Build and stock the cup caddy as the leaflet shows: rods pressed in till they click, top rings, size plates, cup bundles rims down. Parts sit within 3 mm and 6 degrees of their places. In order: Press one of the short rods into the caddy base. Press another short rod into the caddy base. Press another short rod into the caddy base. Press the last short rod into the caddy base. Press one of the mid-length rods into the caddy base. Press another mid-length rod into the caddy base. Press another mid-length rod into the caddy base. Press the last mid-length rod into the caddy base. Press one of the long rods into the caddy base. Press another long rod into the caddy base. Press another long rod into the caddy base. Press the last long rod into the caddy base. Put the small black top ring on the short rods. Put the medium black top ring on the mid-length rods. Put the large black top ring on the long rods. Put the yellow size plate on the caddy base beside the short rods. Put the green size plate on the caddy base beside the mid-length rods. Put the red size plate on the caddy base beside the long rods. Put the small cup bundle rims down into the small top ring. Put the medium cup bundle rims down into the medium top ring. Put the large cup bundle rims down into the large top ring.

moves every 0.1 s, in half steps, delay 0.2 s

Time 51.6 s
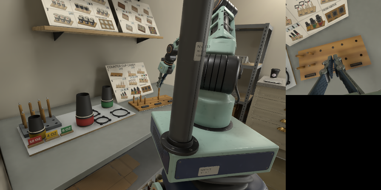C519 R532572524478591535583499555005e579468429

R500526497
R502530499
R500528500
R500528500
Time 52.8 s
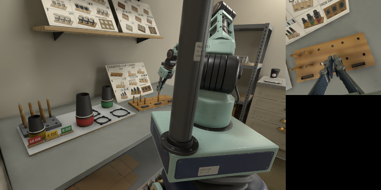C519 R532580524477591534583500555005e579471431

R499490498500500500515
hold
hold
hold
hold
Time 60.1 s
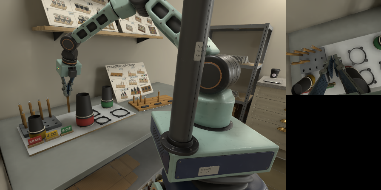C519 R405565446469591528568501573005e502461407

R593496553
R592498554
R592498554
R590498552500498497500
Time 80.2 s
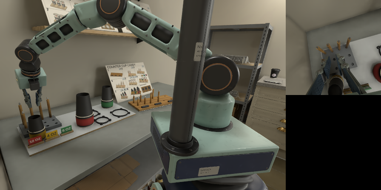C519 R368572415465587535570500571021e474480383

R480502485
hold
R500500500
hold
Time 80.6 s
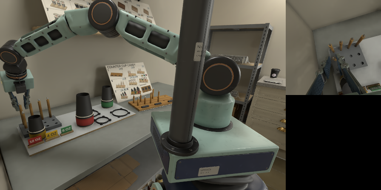C519 R363573410464586535570500572021e471485380

R500502500
R495514504
R491524508
R489526509
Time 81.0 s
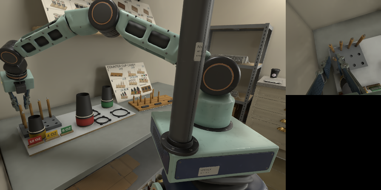C519 R362574411464586535570500572021e471486380

R492522509
R495512507
hold
hold
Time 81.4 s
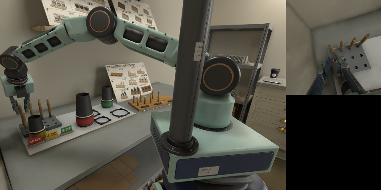C519 R361578412464586535570500572021e469490381

R500500500501498502479
hold
R500500500500500500500
hold
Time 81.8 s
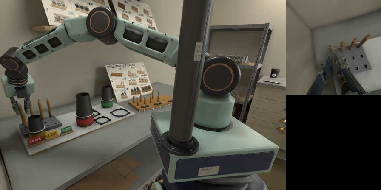C519 R361578413463586535569500572012e469490381

hold
hold
R499496498
R499478498
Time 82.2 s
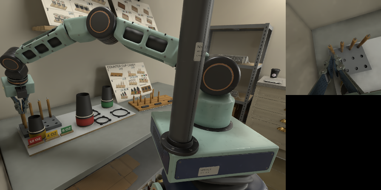C519 R361578413463586535569500572004e469490381

R501458502
R512448508
R525448521
R548454538
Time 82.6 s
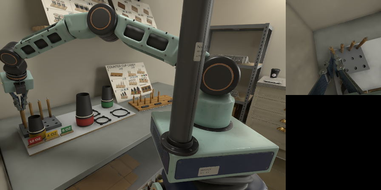C519 R361571413463586535569500572004e471485381

R569458555e555426541
R579464564
R579470564
R582476564499500498500
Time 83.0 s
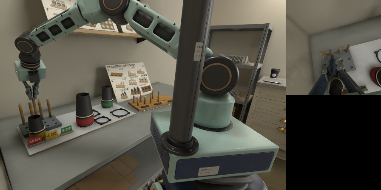C519 R375562424463586535569500572004e482470388

R583478566
R583478566499498498500
R583480566
R585482567
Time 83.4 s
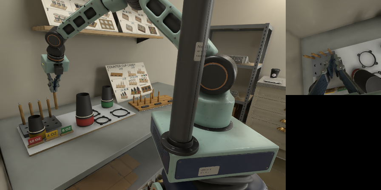C519 R392557438462586535568500573004e496459395

R582484567
R581486566
R585488567
R585490567
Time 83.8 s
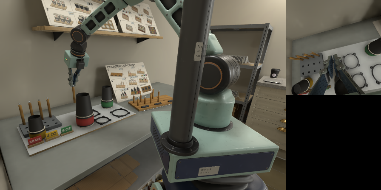C519 R411553453463586535568500573004e509452400

R585490567
R582494567
R582496570500498500500
R582498570
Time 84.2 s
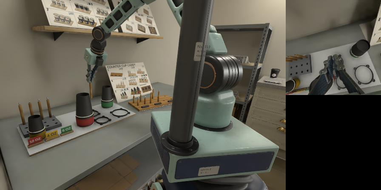C519 R429551468463586535568500573004e522448406

R582498570e562506537
R580500571
R579504573
R578504575
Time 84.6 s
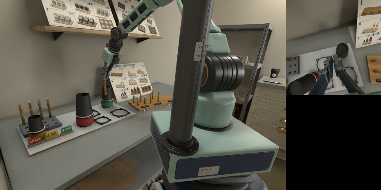C519 R447551484463586534568500574004e535449413

R577506577
R574508576500498500500
R577510577
R578512575
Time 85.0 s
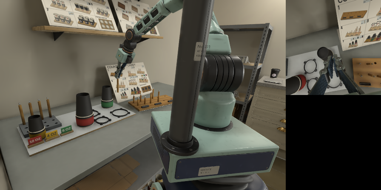C519 R464552501463586534567500574004e546454421

R579516573
R578522568
R579528564
R584538557
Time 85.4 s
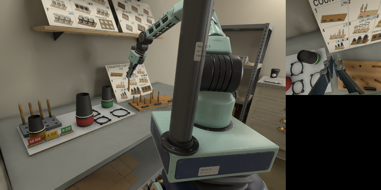C519 R481556517463586534567500574004e556462429

R584546547
R581552534
R573554520
R555546506
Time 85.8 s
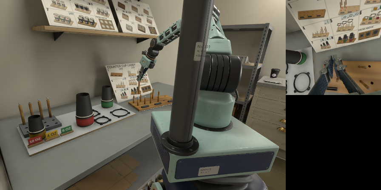C519 R499565528463586534567500574004e566471434

R534532500500498500500
R516516500
hold
R502500499
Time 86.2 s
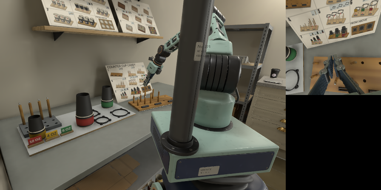C519 R507573529462586534566500575004e572475435

hold
R500502500
R500512500502500499500
R499524498
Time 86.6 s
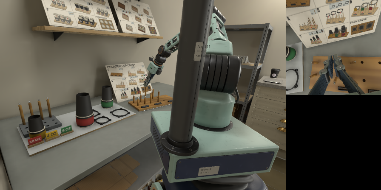C519 R508573528462586534566500575004e572475435

R499528498502502499500
R500528500
R500528500e506518508
R500528500e508520509
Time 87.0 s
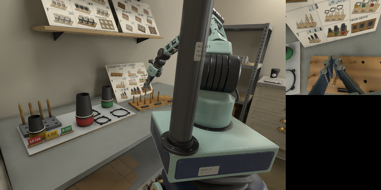C519 R507578528463586535567498574004e571476436

R503526497e502514506
Re499510506
R500510497
R500494497
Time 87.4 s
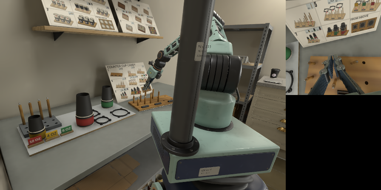C519 R507580529463586536567498574004e572478437

R502492499
R502490499
hold
hold
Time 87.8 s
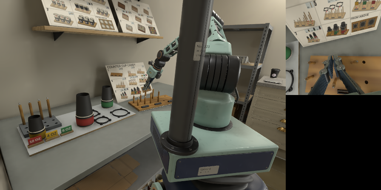C519 R507580529463586535567498574004e572478437

R502490499501500502515
hold
hold
hold
R490494501
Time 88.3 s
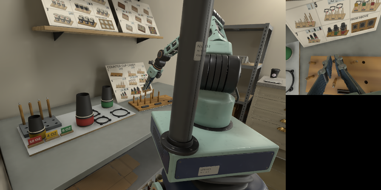C519 R508578528463586535567498574021e572477436

R476480499
R454466494
R432456484
R415456469
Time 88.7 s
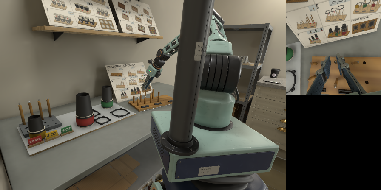C519 R504576528463586535567499574021e569475436

R409464456
R410472448499502498500
R411478444
R410482439
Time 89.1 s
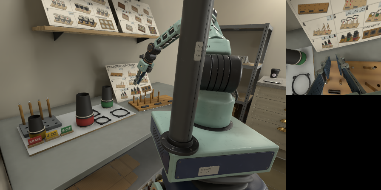C519 R486567520463586535567499574021e556466432

R413486439
R411488436498500501500
R411488436
R414490437
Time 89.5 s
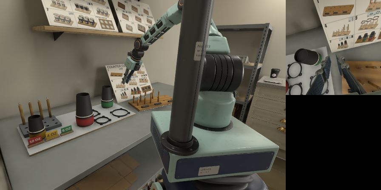C519 R466563507463586535567499574021e543459426

R411490436500502500500
R410492439
R410492439
R412496438
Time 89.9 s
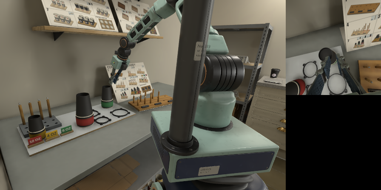C519 R447561493463586535568500573021e529456419

R412496438e443504472
R412500438e444508474
R414502437e440510472
R412504435e439512470
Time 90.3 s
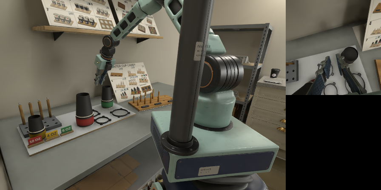C519 R427560479463586535568500573021e515456413

R412506435500502500500e439518470
R414510434
R415512435
R415510435
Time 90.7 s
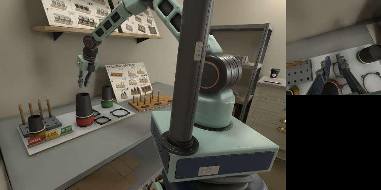C519 R408561465464586535569500573021e502460406

R414510434
R415512435
R418512438
R432508450
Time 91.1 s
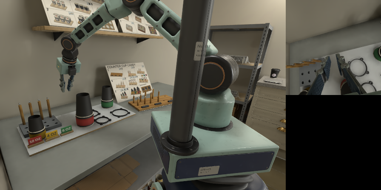C519 R389563450464587535569500572021e489468399

R451504466
R472502482
R488502492
hold
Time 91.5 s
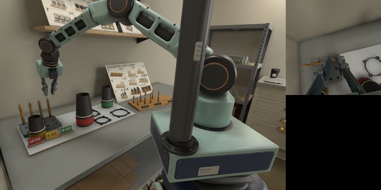C519 R376565440464586535569500572021e481475394

hold
R495512507501502502500
R491524510
R491528510
